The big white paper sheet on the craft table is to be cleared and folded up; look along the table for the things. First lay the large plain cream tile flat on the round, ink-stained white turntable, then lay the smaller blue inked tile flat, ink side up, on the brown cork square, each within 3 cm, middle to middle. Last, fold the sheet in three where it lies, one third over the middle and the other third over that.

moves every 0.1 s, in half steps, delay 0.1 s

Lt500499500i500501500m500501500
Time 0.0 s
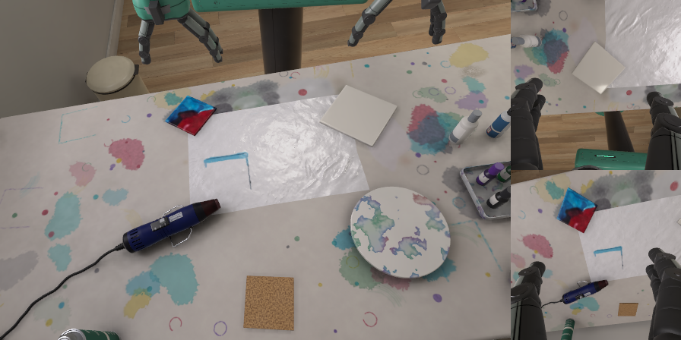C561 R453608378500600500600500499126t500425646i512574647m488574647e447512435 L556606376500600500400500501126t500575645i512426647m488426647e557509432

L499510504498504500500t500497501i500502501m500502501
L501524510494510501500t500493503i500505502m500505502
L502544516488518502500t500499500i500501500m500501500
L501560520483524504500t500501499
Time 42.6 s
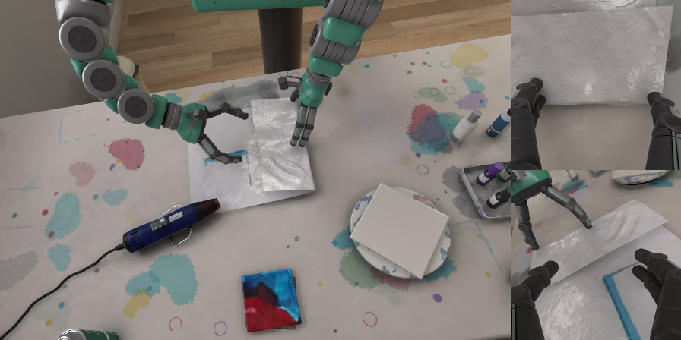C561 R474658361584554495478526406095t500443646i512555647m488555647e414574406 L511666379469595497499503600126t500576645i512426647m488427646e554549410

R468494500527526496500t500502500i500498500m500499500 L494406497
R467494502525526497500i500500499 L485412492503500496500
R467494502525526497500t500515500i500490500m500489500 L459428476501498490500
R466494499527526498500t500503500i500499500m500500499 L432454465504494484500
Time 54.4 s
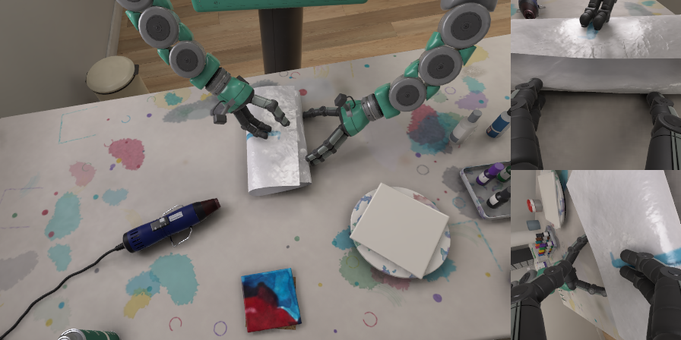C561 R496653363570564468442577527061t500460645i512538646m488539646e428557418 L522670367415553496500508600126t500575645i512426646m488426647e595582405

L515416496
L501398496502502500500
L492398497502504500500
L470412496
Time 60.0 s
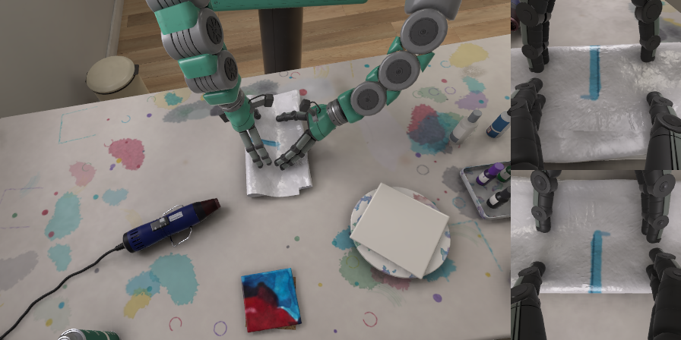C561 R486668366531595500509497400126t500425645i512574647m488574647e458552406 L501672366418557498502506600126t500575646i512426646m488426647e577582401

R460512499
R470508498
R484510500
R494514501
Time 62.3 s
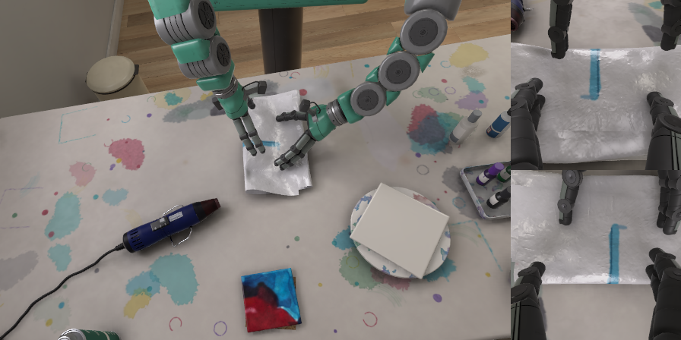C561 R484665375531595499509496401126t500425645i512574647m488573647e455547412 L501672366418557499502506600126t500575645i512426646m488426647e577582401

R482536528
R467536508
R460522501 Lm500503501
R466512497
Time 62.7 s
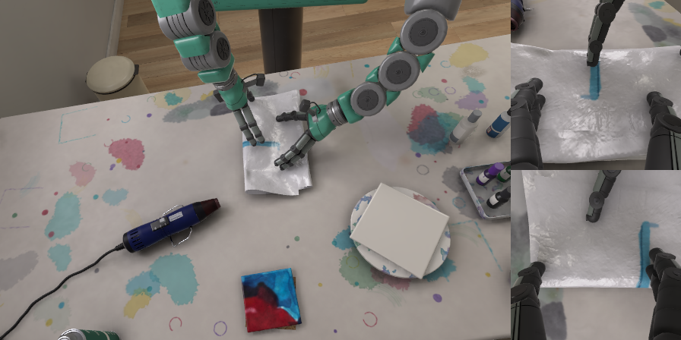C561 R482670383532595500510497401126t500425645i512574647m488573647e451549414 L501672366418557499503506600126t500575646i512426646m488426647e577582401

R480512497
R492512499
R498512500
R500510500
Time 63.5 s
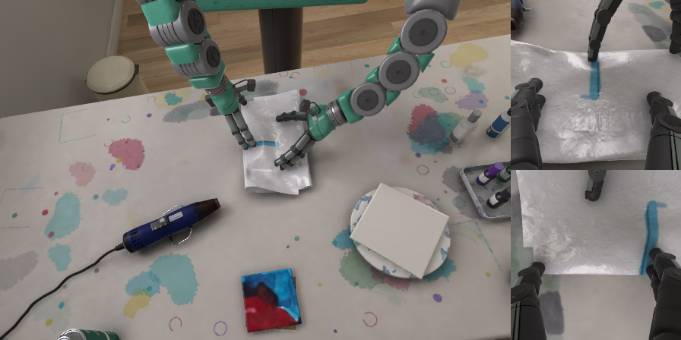C561 R477672383531595501510497401126t500425645i512574647m488574647e448551413 L501672366418557499503506600126t500575646i512426646m488426647e577582401

R525462451t500501500
R525474431m500499500
R523486416
R522494412 Lt500495501
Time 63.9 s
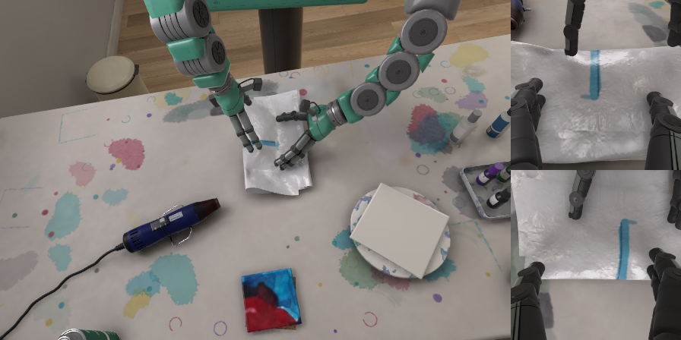C561 R482665374531595500510497401126t500425645i512574647m488574646e453548411 L501672366418557499503506600126t500575646i512426646m488426647e577582401

R520498410
R515506419
R507512430
R492526455498500500500 Lt500495502
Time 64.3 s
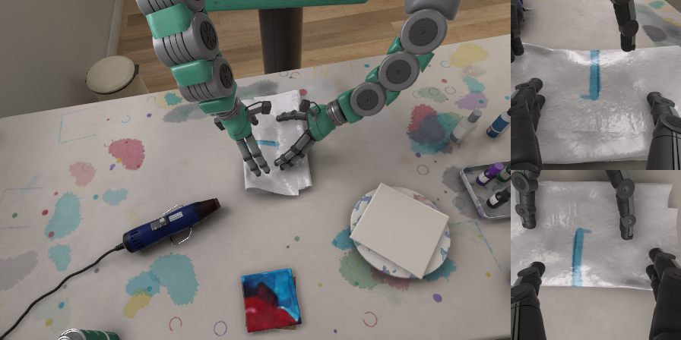C561 R486664356531595501511498401126t500425645i512574647m488574646e458554401 L501672366418557498502506600126t500575645i512426646m488426646e577582401

R477534477
R464532495
R462520501
R472512500
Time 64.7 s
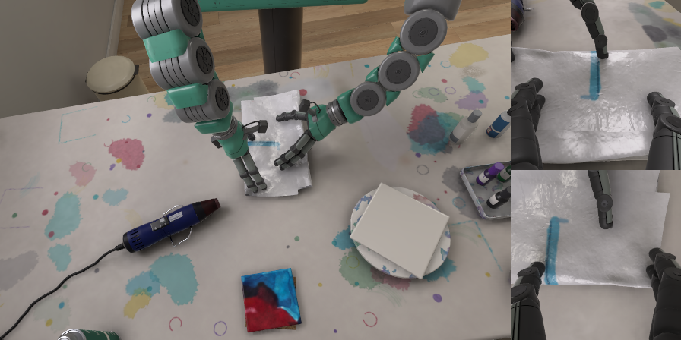C561 R482670350531595501511497401126t500425645i512574647m488574646e455561396 L501672366418557498502506600126t500575645i512426646m488426646e577582401

R484510500
R494512499 Lt500495503
R498514500
R500512500 Lm500504502
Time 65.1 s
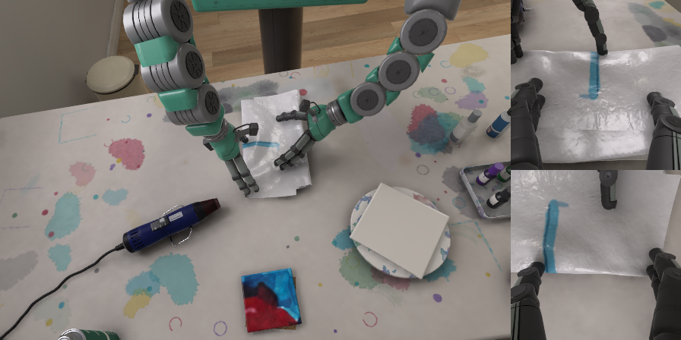C561 R478672350531595500511496401126t500425645i512574647m488574646e452562396 L501672366418557499503506600126t500575645i512426646m488426646e577582401

Rt500500501m500500501
hold
R500510500
hold
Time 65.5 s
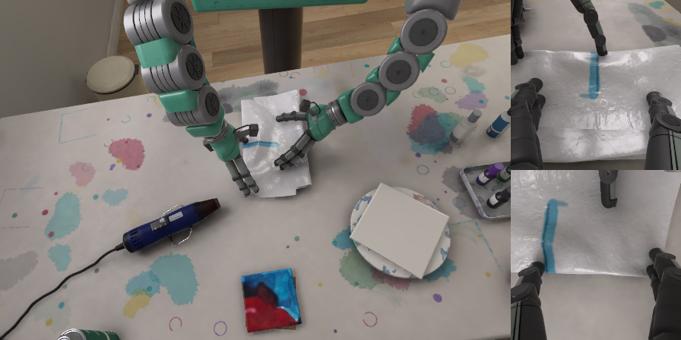C561 R478672350531595501511497401126t500425646i512574647m488574647e452562395 L501672366418557499503506600126t500575646i512426646m488426647e577582401

hold
L506490499
L514470500
L522448501t500498500m500502500
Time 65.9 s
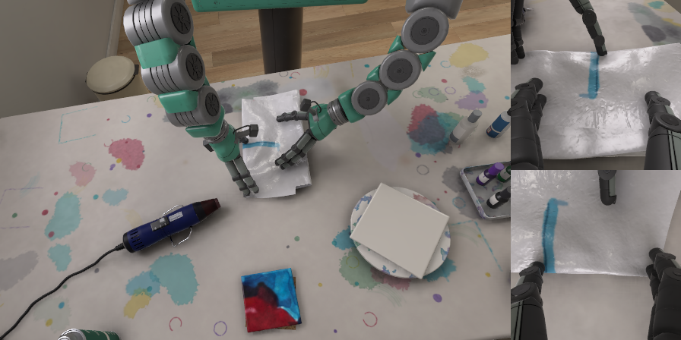C561 R478672350531595501511497401126t500425646i512574647m488574647e452562395 L502671366418557498502506600126t500572647i512426646m488428648e577581401

Rt500501500 L530436500498500498500t500503498m500498499
Rm500500499 L542436502501500494500t500504498
R500508502 L552436503501500490500m500497499
R496490501t500501500 L566436503500500486500
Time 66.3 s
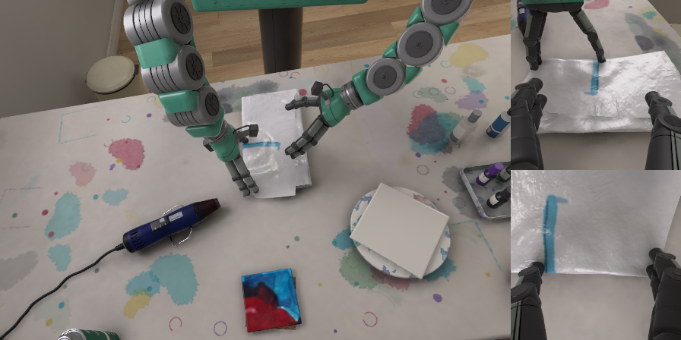C561 R478672350531595501510497401126t500424645i512574647m488574647e452562395 L509658366420560497502507600126t500574646i512426646m488427647e584571404

R492468501 L578436502500500484500
R487440504 L582436503500498482500
R482424512 L576440504502500482500
R474420531t500499500 L560454504502500486500
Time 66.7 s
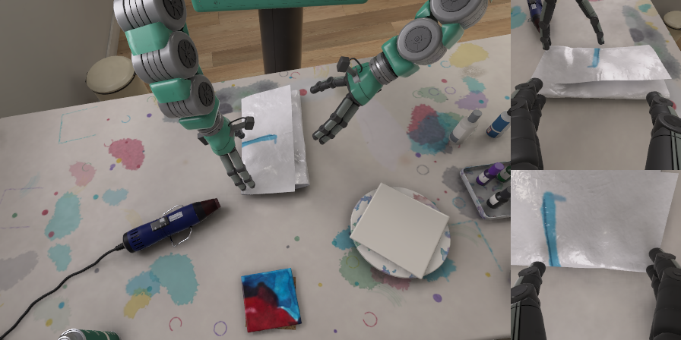C561 R476664351531595500510497401126t500426645i512574647m488574646e451558398 L525645367428569496502507600126t500575646i512426646m488426647e590554410

R465424550 L542468502501500490500
R459432563 L522484499
R456436573
R456440573e471434563
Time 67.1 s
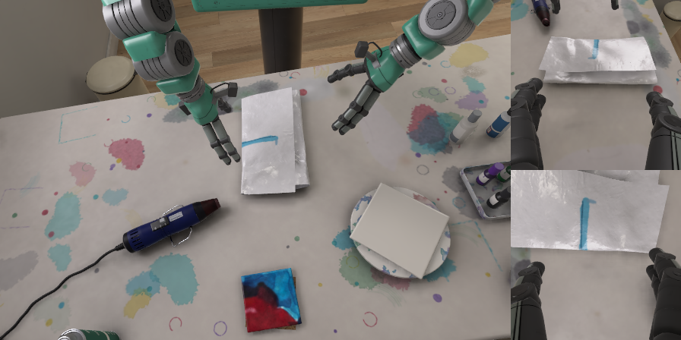C561 R468647363531595499510496401126t500425645i512574647m488574646e443539411 L533640368432573497502506600126t500575646i512426646m488426647e592545414

R461444567e478440560 L498500500
R467458552e480456546
R479468538e484470532
R487486520e492486515
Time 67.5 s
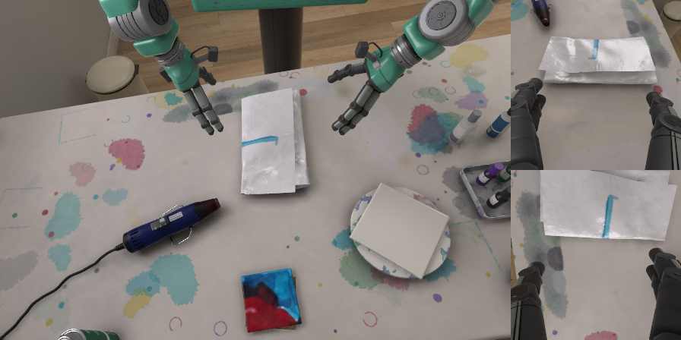C561 R461638374531595499510496401126t500424645i512574647m488574646e439530422 L532640368432573497502506600126t500575646i512426646m488426647e592545414

Re497496504
hold
hold
R512514504 L487512510500500498500
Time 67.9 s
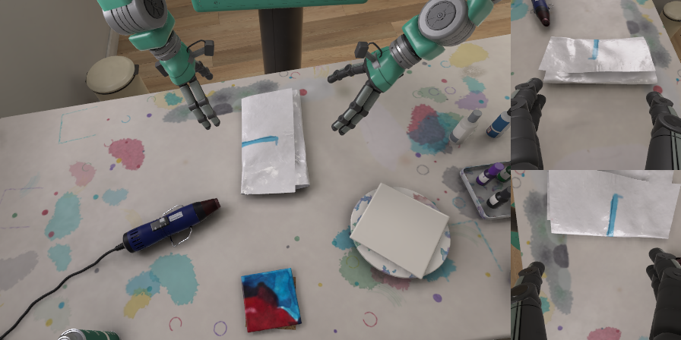C561 R461637375531595500510497401126t500425645i512574647m488574646e439529423 L532640368432573497502506600126t500575646i512426646m488426647e592545414

R525532509 L473528521501500494500
R542554516 L455548532499502490500
R552568519500502500500 L444560545500502488500
R556574520 L437564548500502486500
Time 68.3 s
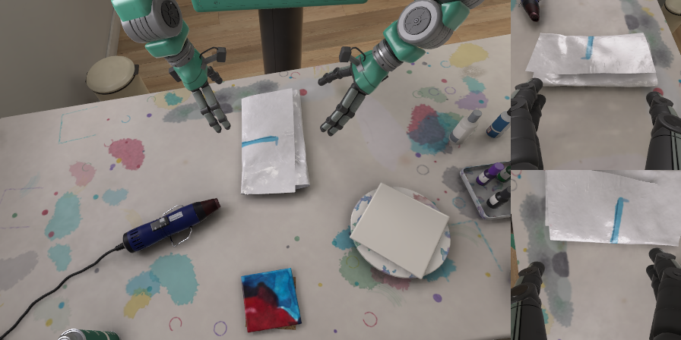C561 R468647378531595500510497401126t500425645i512574647m488574646e443534420 L524649374436577498503506600126t500575646i512426646m488426647e585547413

R552570521500502500500 L442560545502502486500
R541554513 L453550536501502490500
R529538510 L469534524499500494500
R516518504 L484516516
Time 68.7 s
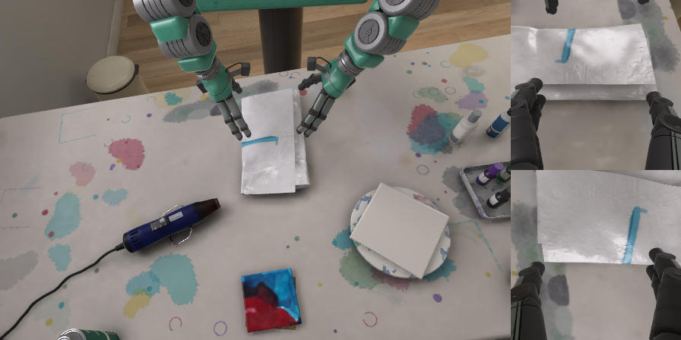C561 R477659381531595500509497400126t500425645i512574647m488574646e449541417 L515659381442581498505505600126t500575646i512426646m488426647e576550412

R506508503 L493510505500500498500
R502514502 L498522500
R502530502 L500542500
R500544500 L502552500
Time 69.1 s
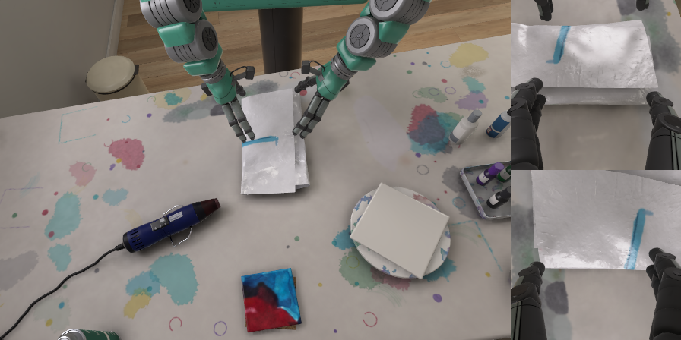C561 R478662381531595500509497400126t500425645i512574647m488574646e449542417 L514663382442582499505505600126t500575646i512426646m488426647e575552411

R500548500 L500548500
R500540500 L500540502
R500530500 L500528502
R498520500 L500514500
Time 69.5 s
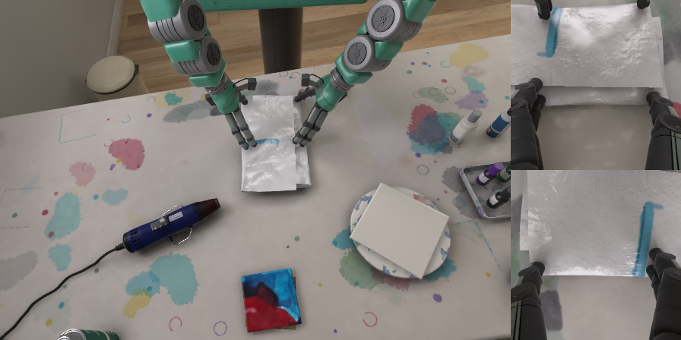C561 R478671381531595500509497400126t500425645i512574647m488574646e448550412 L514672382442582499505505600126t500575645i512426646m488426647e576561408

R500516500 L500504500
R500510500 L500490500
R500506502m500500501 L500472500
R500490502t500502501 L500462498
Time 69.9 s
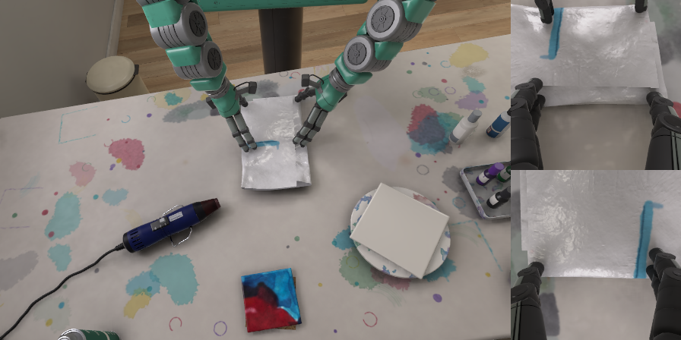C561 R478672381531595501509497400126t500424645i512574647m488574646e449551412 L514671382442582499505505600126t500575645i512426646m488426647e576561408

R500474502 L502462498
R500462500t500501500 L511462493
R498460498 L524454485e505460511
R489460492t500499500 L542440475
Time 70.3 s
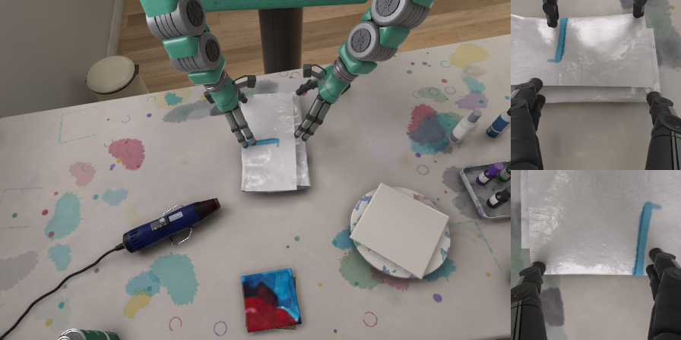C561 R478666381531595500509497400126t500426646i512574647m488574647e449546415 L516661380442582499505505600126t500575645i512426646m488426647e576552411

R476456485t500499500 L553426469
R461442475 L557418467
R450426467 L555422465
R446418463 L544440474
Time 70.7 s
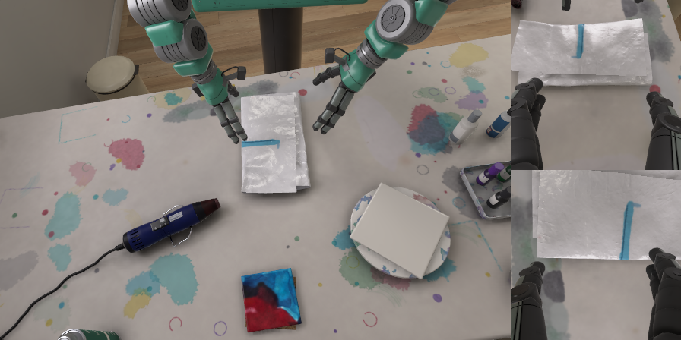C561 R472656378531595500509497400126t500425646i512574647m488574647e446541416 L526647375443582498505505600126t500575646i512426646m488426647e580543414

R448422465 L531458482
R459438472 L516478488
R470456480
R487478492 L500500502
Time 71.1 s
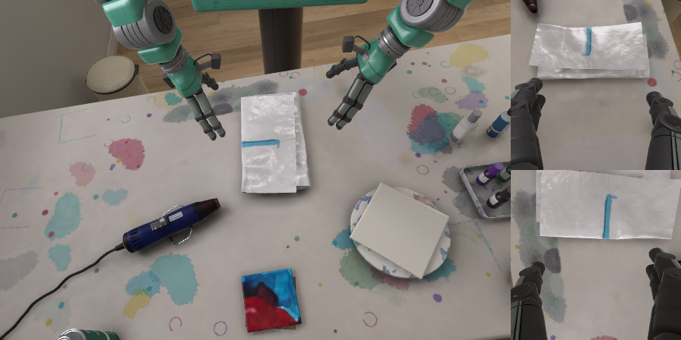C561 R462641371531595499509496400126t500425646i512574647m488574647e440533419 L531640371443582498505505600126t500575646i512426646m488426647e583537415

hold
hold
hold
hold
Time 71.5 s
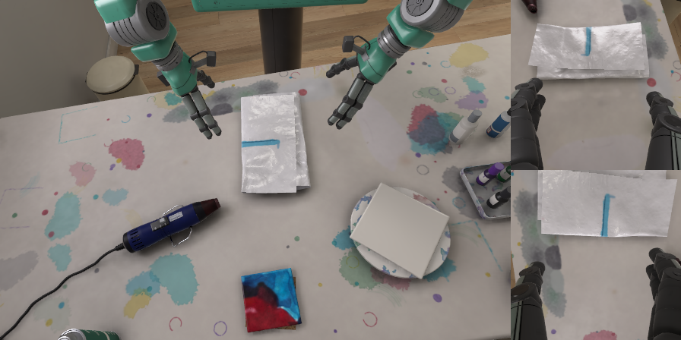C561 R461640371531595500509497400126t500425646i512574647m488574647e439532419 L531640372442582498505505600126t500575646i512426646m488426647e583537416

hold
hold
hold
hold
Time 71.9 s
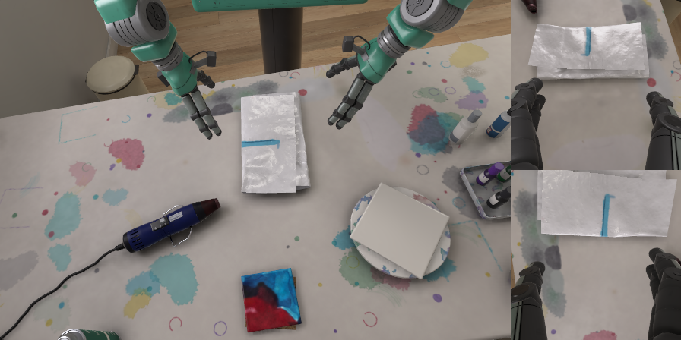C561 R461640371531595500509497400126t500425646i512574647m488574647e439532419 L531640372442582499505505600126t500575646i512426646m488426647e583537416

hold
hold
hold
hold
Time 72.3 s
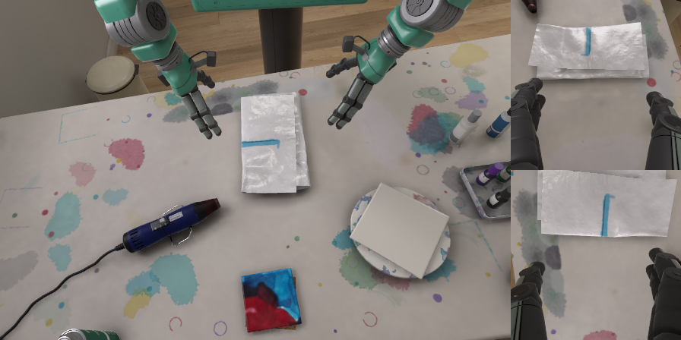C561 R461640371531595500509497400126t500425646i512574647m488574647e439532419 L531640372442582499505505600126t500575646i512426646m488426647e583537416

done
